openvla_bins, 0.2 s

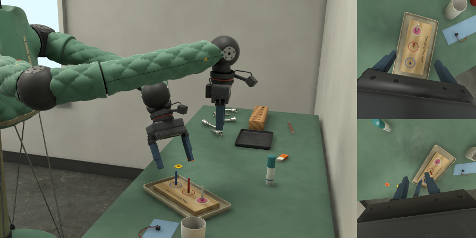R 121 13 1223, -2 96 28, -18 27 -94, 42. L -9 123 1240, 28 95 -14, -80 15 -58, 100. Camera 1391, 2 -96 -28

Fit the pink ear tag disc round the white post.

128 128 128 128 128 128 97 128 113 124 128 128 128 231
